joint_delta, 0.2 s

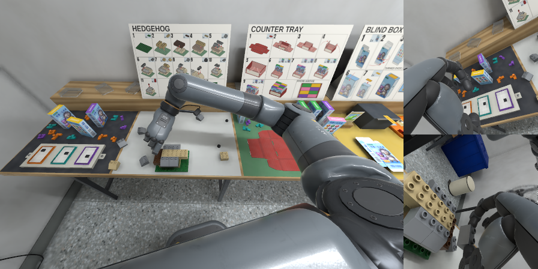R joints 60 41 -50 108 115 -73 -94, 443 78 90, 13 49 -86, -90 42 10, 15, tips 17 25 108, 26 66 109, 6 45 64, -13 42 57. L joints 108 137 -79 140 105 -74 29, 399 386 304, 1 -1 -100, -100 -2 -1, 22, tips 18 -20 107, 26 -73 109, 6 -44 75, -13 -40 67. Torso joints 528. Head -14 51. Camera 124 -18 498, 61 -15 -77, -24 -97 0

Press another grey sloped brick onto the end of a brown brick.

R497497501496507492491485t503516494i499483491m500500500r500499500 L500500500500500500500501t500500500i500501500m500500500r500500500
